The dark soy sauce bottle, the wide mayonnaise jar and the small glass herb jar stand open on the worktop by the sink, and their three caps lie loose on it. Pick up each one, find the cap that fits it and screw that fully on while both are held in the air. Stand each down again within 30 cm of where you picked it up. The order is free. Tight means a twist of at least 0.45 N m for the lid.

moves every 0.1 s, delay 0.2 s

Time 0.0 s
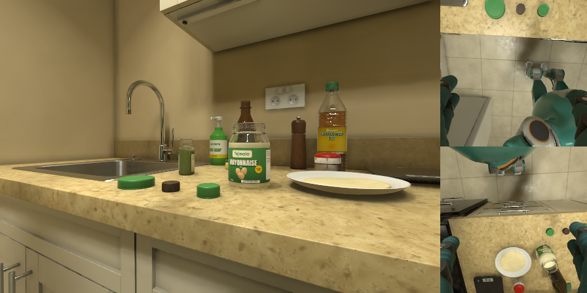C502 R514427279499600500412499547126t500425646i512574647m488574647e567405241 L455441311500600501588500453126t500575645i512426647m488426647e400415273

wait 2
L498500502500498499500
L494500505500495498500
L490501508500493496500
L487502511500490495500
L484504513499487494500
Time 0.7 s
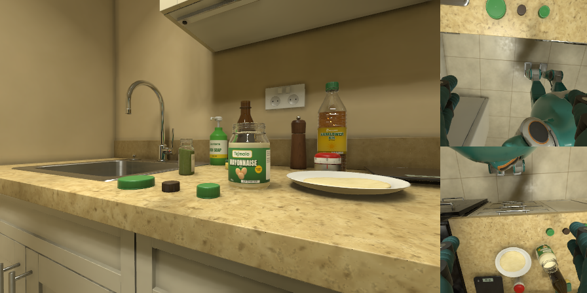C501 R514427279499600500412499547126t500425646i512574647m488574647e567405241 L454441313503600501590498457126t500575645i512426647m488426647e398416273

L482506516499485493500
L480508519498483492500
L480511521496482491500
L481515523495481491500e483524513
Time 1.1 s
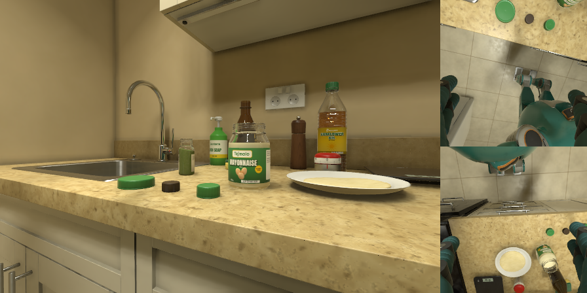C501 R514427279499600500412499547126t500425646i512574647m488574647e567405241 L447443319513599501596488476126t500575645i512426647m488426647e390424276

L484519525494480492500e485527517
L488523527492479492500e488528520
L494526528491480493500e491529523
L500529528490481495500e495528526
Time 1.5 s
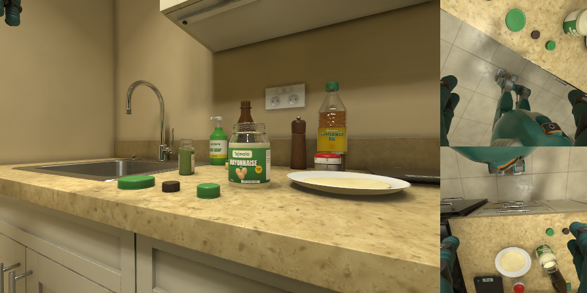C501 R514427279499600500412499547126t500425646i512574647m488574647e567405241 L440450330527596498596473507126t500575645i512426647m488426647e384435283

L506531527489482497500e501527529
L514531527488483498500e506526531
L521530526489484500500
L527528523490485503500e517517532
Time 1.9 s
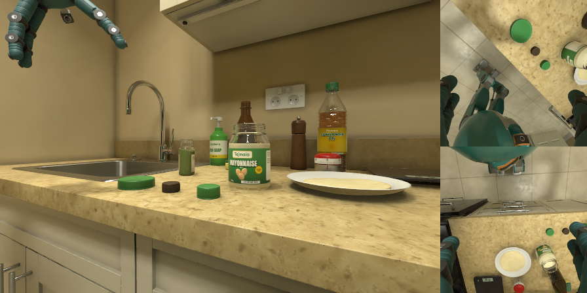C501 R514427279499600500412499547126t500425646i512574647m488574647e567405241 L441463342536593491587470538126t500575645i512426647m488426647e384447296

L531527520490486505500e521513532
L536523518492487507500e525507530
L537520516494488509500e528503528
L537515513496488510500e529498524
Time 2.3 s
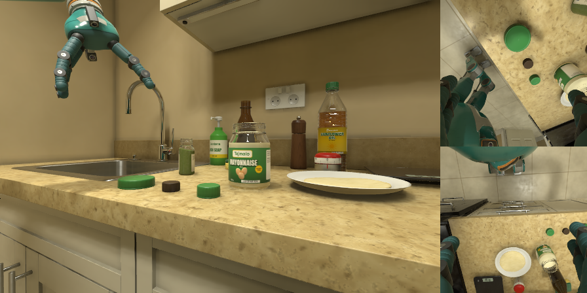C502 R514427279499600500412499547126t500425646i512574647m488574647e567405241 L451473351535592485579480558126t500575645i512426647m488426647e390453307

L536512510498488510500e530494521
L533508508500490510500e529492517
L530506507502490511500e529489514
L527503506504490511500e527486510
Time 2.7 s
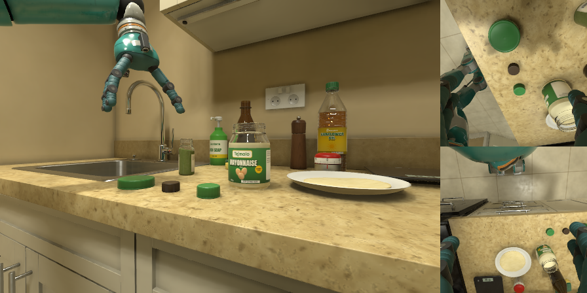C502 R514427279499600500412499547126t500425646i512574647m488574647e567405241 L469481357523596484567497574126t500575645i512426647m488426647e406451320

L524500505505491510500e525485507
L520498504505493508500e522487505
L516498504505493507500e518489503
L512497503505494506500e515488501
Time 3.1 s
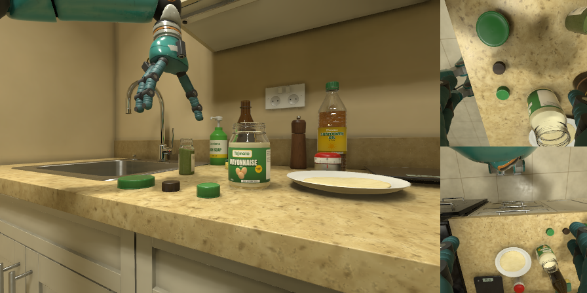C502 R514427279499600500412499547126t500425646i512574647m488574647e567405241 L479482359510599491557502582126t500575645i512426647m488426647e415446323

L509496502504496505500
L507497501503497503500
L504499501502498502500
hold
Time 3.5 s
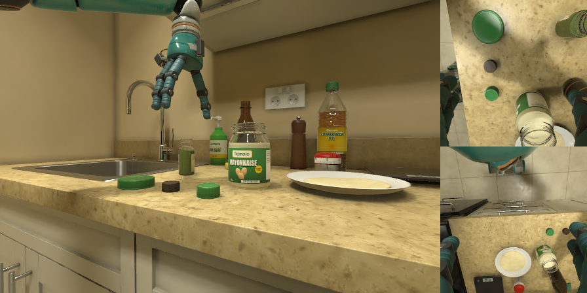C501 R514427279499600500412499547126t500425646i512574647m488574647e567405241 L485481361501600498549501587126t500575645i512426647m488426647e423442324

L500500500
hold
hold
R504508503505495501500t500502500i500498500m500498500 L499500503500495499500t500497500i500503500m500503500
R509517507510490502500t500511500i500489500m500489500 L498501507500491499500t500489500i500511500m500511500
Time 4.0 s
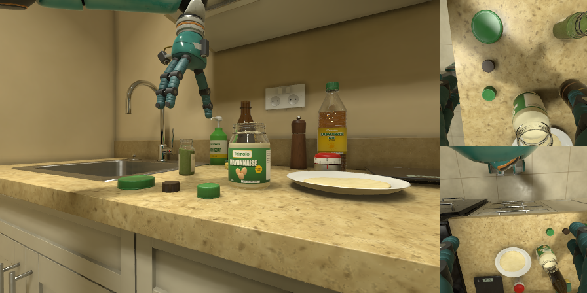C502 R514427279499600500412499547126t500425646i512574647m488574647e567405241 L486480361500600500548500588126t500575645i512426647m488426647e424441324

R512521509512488502500t500512500i500488500m500488500 L498501510500487499500t500488500i500512500m500512500
R512522509512488503500t500510499i500489499m500489499 L497501512500484499500t500490500i500511500m500511500
R511522510512488503500t500507499i500490499m500490499 L496501513500483499500t500493500i500511500m500511500
R511522510512488503500t500506500i500489500m500489500e531514493 L496501513500482499500t500494500i500511500m500511500e502498500
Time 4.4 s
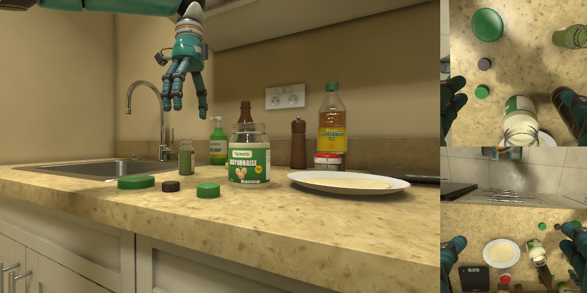C502 R518435283494598517406489531107t500437646i512561647m488561647e580409239 L485481365502600500530500595107t500563646i512439647m488439647e424442324

R511522510512488503500t500506500i500488500m500488500e530514492 L496501513500482498500t500494500i500511500m500511500e502497499
R510523510513487502500t500506500i500488500m500488500 L496500513500482498500t500494500i500511500m500511500
R509523511513487502500t500508500i500495500m500495500 L495501513500482499500t500493500i500511500m500511500
R509523511512488503500t500508500i500495500m500495500 L495502514500482499500t500492500i500510500m500510500
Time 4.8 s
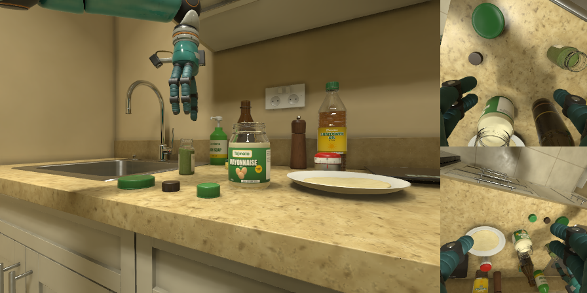C501 R522445288486593534402482510085t500445646i512547647m488547647e593416236 L483481371504600500503500600086t500555646i512452647m488452647e425441324

R508523511512488503500t500509500 L496501513501482498500t500491500i500505500m500505500
R507523511512487503500t500499500i500497500m500497500 L496501513501482498500t500491500i500503500m500503500
R507523512512487502500t500509500i500489499m500489499 L496501513501482499500t500491500
R507523512513488502500t500503500i500499500m500499500e522523491 L496502513501482499500t500497499i500507499m500507499
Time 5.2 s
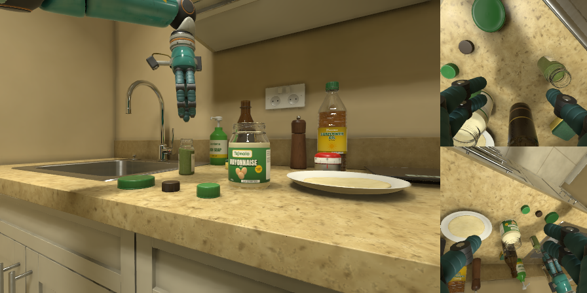C501 R525455293474585547403478487073t500453646i512543647m488543647e605426234 L481481377507600502476500597068t500545646i512460647m488460647e426442325

R506523512513488503500t500504500e522524490 L496502513501482499500t500499500i500501500m500501500
R505523513512487503500e520526492 L496502513501482499500t500493499i500505499m500505499
R504524513512487503500 L497502513501482499500t500498500i500498500m500498500
R504524514512488503500 L496503513501482499500
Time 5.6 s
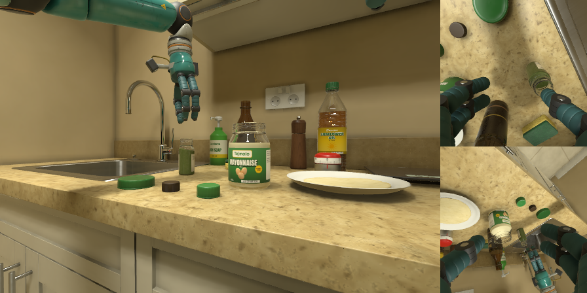C501 R528463298463575556408479468067t500457646i512540646m488540646e612434231 L480482382508600504453500588061t500541646i512464647m488464647e427442325

R503522514512488503500i500501500m500501500 L496502513501482499500
R502523513513487502500 L496503512501482499500i500498500m500498500
R502524513513487502500 L497504512502482499500
R502524514512488503500 L497505512502482499500
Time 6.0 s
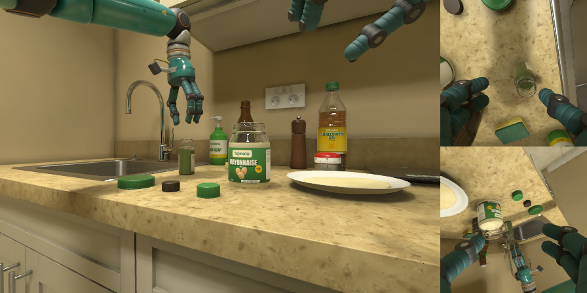C502 R529474305448560560418485445068t500457646i512542647m488542647e621450228 L478483388508599507428500570060t500539646i512462646m488462646e430443326

R502524515512488503500 L497506511502483499500
R502523514513487503500 L497507510501484499500
R502521513512488502500 L499506507501487499500
R502519512510490502500 L500506504501491500500
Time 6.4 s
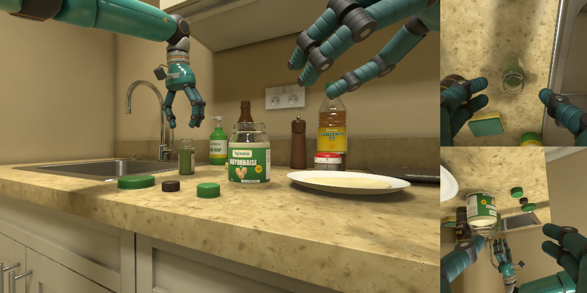C502 R529484311434546559431494428068t500457646i512542647m488542647e625463228 L477486393507599511413500548060t500539646i512462646m488462646e431444327

R501512507506494501500e501515501 L500504501501495500500
R500504502503498500500e500503500 L500501500
Re500500500
R500500500500500500500
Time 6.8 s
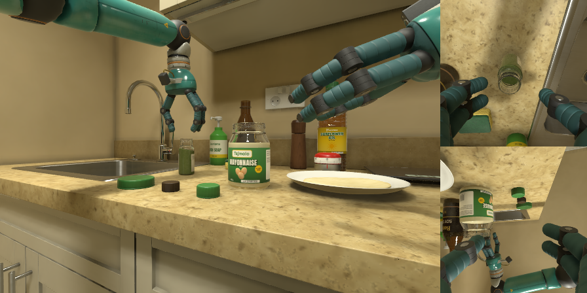C502 R530489315428539557438500422068t500457646i512542647m488542647e625471228 L477487394506599513408500540060t500539646i512462646m488462646e431445327

hold
hold
L503507502t500496500i500504500m500504500
L506515505t500495500i500505500m500505500
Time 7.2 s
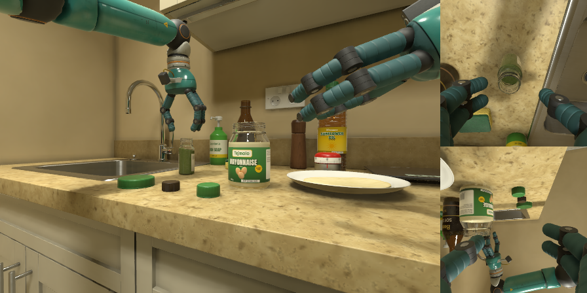C502 R530489315428539557438500422068t500457646i512542647m488542647e625471228 L477487394506599513409500540060t500539646i512462646m488462646e431445327

L506522506t500495500
L503524505t500495500i500505500m500505500
L501520503t500495500i500505500m500505500e501505503
L501514502500500500500t500495500i500505500m500505500e501502501
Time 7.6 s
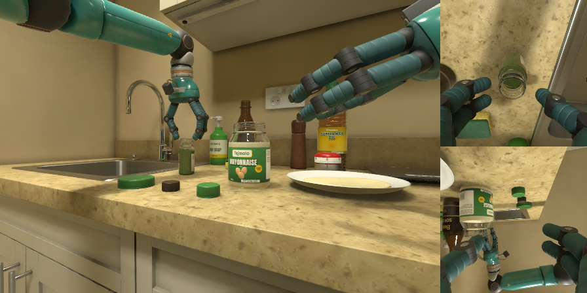C502 R530489315428539557438500422068t500457646i512542647m488542647e625471228 L479496396506599513409500540050t500534646i512467646m488467646e432448329

L501507501t500495500i500505500m500505500
L500503500t500495500i500505500m500505500
Lt500495500i500505500m500505500
Lt500495500i500499500m500505500
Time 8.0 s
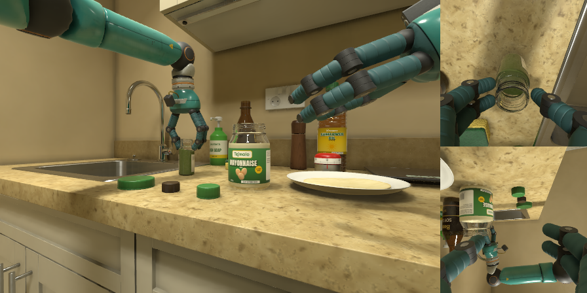C502 R530489315428539557438500422068t500457646i512542647m488542647e625471228 L480500397506599513409500540040t500528646i512472646m488472646e433449329

L500500500t500495500m500505500
Lt500500499m500505500
Lt500501500m500505500
Lm500505500
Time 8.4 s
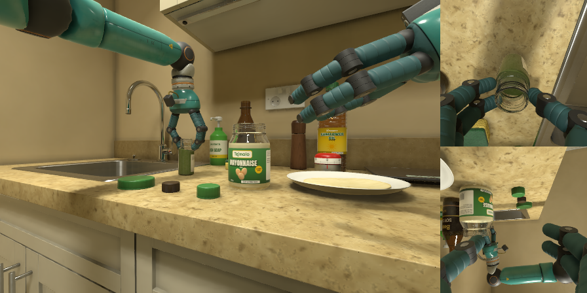C502 R530489315428539557438500422068t500457646i512542647m488542647e625471228 L479500397506599513408500540032t500524646i512471647m488478646e432449329

Lm500505500
Lm500505500
Lt500495498i500503499m500503499
Lt500487496i500509498m500507497
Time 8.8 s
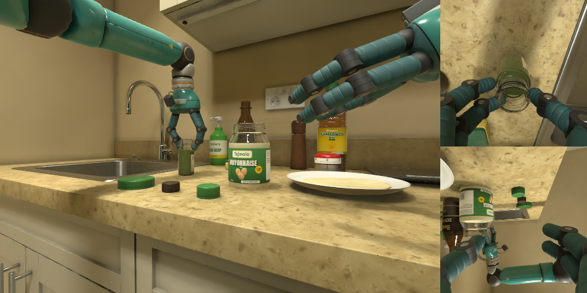C502 R530489315428539557438500422068t500457646i512542647m488542647e625471228 L480500397506599513409500540031t500525646i512471647m488483647e432449329

Lt500486496i500510498m500508497
Lt500488496i500511498m500508497
Lt500486495i500514497m500508497
Lt500484493i500516495m500509496
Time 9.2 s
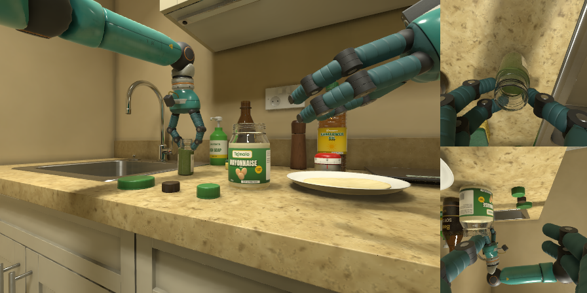C502 R530489315428539557438500422068t500457646i512542647m488542647e625471228 L480500397506599513409500540023t500520644i512473646m488487645e432449329

L500498499t500484493i500517495
L500489496t500482493i500520495m500510497
L502479492i500521493m500506498
L506474479i500520494m500506498
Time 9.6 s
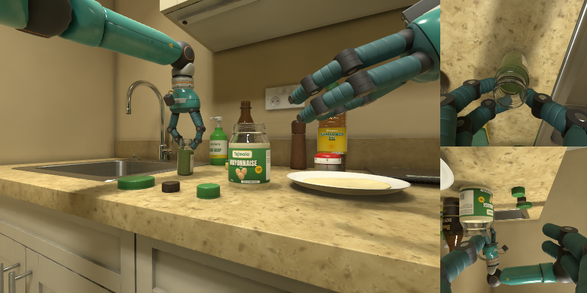C502 R530489315428539557438500422068t500457646i512542647m488542647e625471228 L480498396506599513409500540012t500514642i512475646m488495642e432448329

L511475466499501500500t500493498i500506499m500506499
L515480458499502500500t500492498i500503501m500509498
L514488463t500508507i500494506m500496505
L507495481t500507506i500495505m500498504
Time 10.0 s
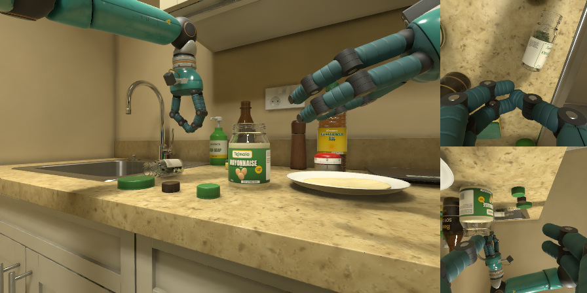C501 R530489315428539557438500422068t500457646i512542647m488542647e625471228 L483488386506599513409500541000t500504639i512493641m488497642e428444326

L502499496t500504504i500498503m500499502
L501500501499500499500t500498502i500503501
Lt500496500i500504500m500501500
Li500505500
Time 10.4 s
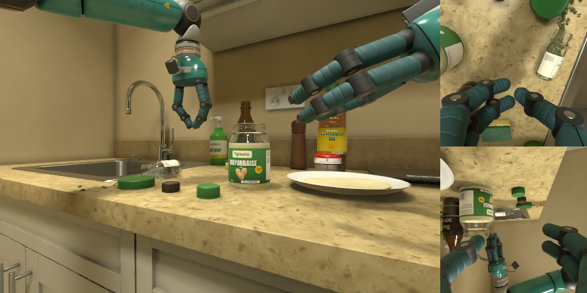C502 R530489315428539557438500422068t500457646i512542647m488542647e625471228 L486486378506599512409501542000t500508645i512489646m488495646e425442324

L500500500t500498500i500505500
Lt500496498i500502499m500503499
Lt500488494i500508496m500510496
L497501499503508500500t500494496i500502497m500504497
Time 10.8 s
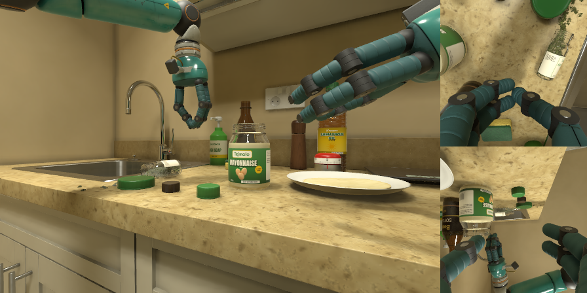C502 R530489315428539557438500422068t500457646i512542647m488542647e625471228 L486486378507599512409501542000t500506645i512494646m488495647e425442324

L493503497506519499500t500513501i500486501m500486501
L489504496508527500500t500526502i500475502m500477501
L486505495510532500500t500530502i500475502m500472501
L486506495513535501500t500522500i500480500m500478500
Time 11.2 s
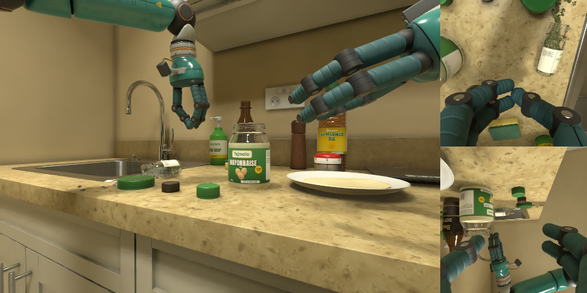C502 R530489315428539557438500422068t500457646i512542647m488542647e625471228 L483487377511598518422497563013t500515645i512484646m488486647e418443322

L485506494515538503500
L484506494516540505500
L483507494518541506500
L483508494520542508500i500499500
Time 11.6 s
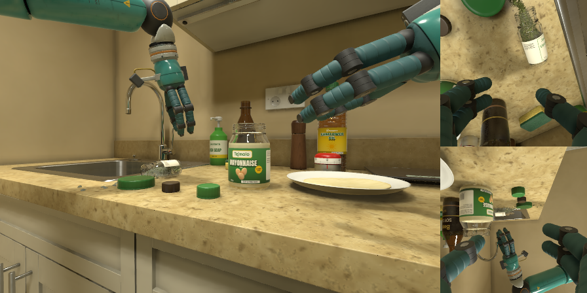C502 R530489315428539557438500422068t500457646i512542647m488542647e625471228 L477490375520593531468477592054t500536645i512465646m488465647e403447316

L482508493522543509500
L482508493524542511500
L482509493526542513500
L482510494527540515500
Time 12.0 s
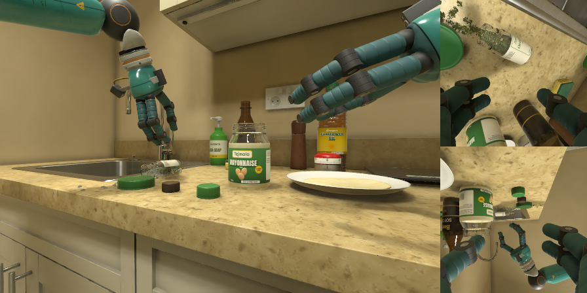C502 R530489315428539557438500422068t500457646i512542647m488542647e625471228 L469493373532584544531447579056t500537645i512464646m488464647e389451305

L482511494528538517500
L484512494529536518500e479509470
L485512494529533518500
L487512495529530519500
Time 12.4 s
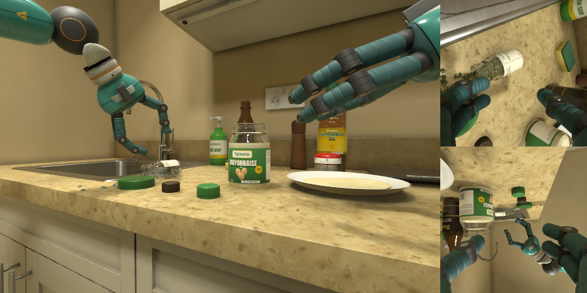C501 R530489315428539557438500422068t500457646i512542647m488542647e625471228 L462498371542571557576439520056t500537645i512464646m488464647e378454291

L488514496528527519500
L491514497527525518500
L492514498526522518500e494503487
L495514498523518517500e496507493
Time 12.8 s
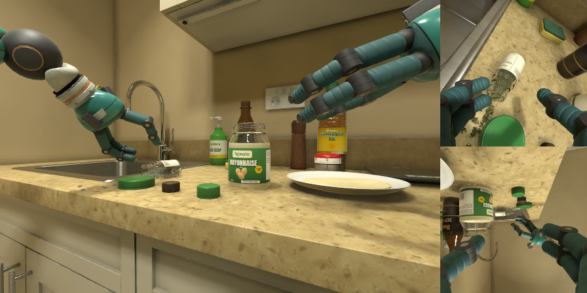C501 R530489315428539557438500422068t500457646i512542647m488542647e625471228 L457502370549559565587461470056t500537645i512464646m488464647e374455283

L498512499520515515500e497507496
L500508499514510510500e498506498
L500503500e499503499
hold
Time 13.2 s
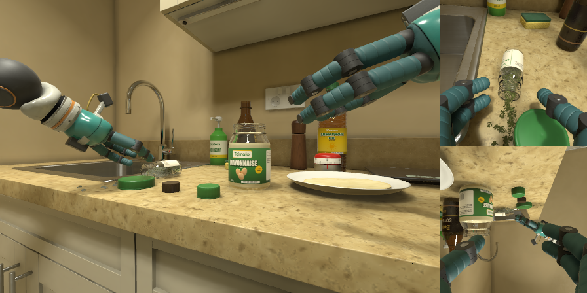C502 R530489315428539557438500422068t500457646i512542647m488542647e625471228 L455508369554547570580499439056t500537645i512464646m488464647e372458279

hold
hold
hold
L503510506500501499500t500495500i500505500m500505500
L506520512
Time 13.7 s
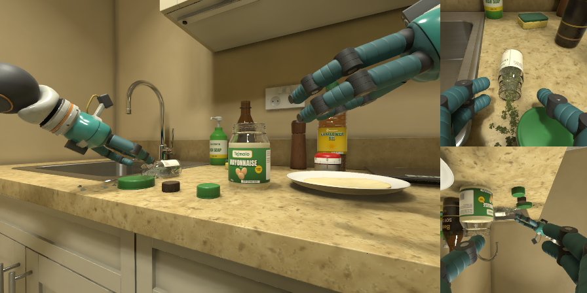C502 R530489315428539557438500422068t500457646i512542647m488542647e625471228 L455508369554547570579500439056t500537645i512464646m488464647e372458279

L508520514501501500500t500495500i500505500m500505500
L507515512501501500500t500495500i500505500m500505500
L504508507t500495500i500505500m500505500
L502503502t500495500i500505500m500506500
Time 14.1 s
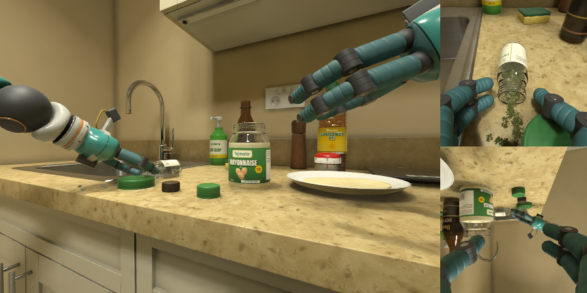C502 R530489315428539557438500422068t500457646i512542647m488542647e625471228 L458515375555546570578500438045t500531646i512470646m488470647e374461287

Lt500495500i500505500m500505500
Lt500495500i500505500m500506500
Lt500495500i500505500
Lt500495500i500505500m500506500
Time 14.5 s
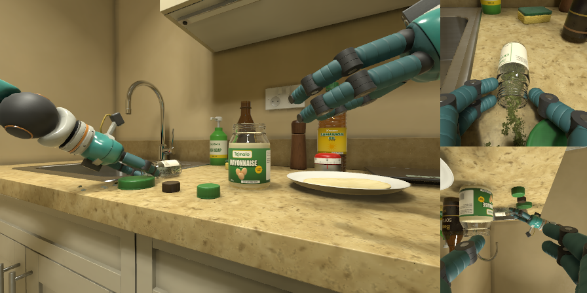C501 R530489315428539557438500422068t500457646i512542647m488542647e625471228 L459515376555545570578501438035t500526645i512475646m488472647e375462288

Lt500501500i500499500m500507499
Lt500501500
Lm500507499
hold
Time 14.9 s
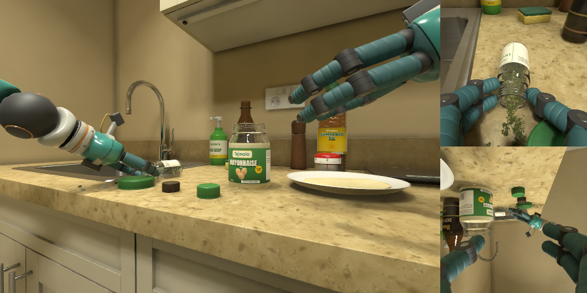C501 R530489315428539557438500422068t500457646i512542647m488542647e625471228 L459515376555545570578501438032t500524646i512476647m488475647e375462288

Lm500506500
Lm500506500
Lm500506500
Lm500507499
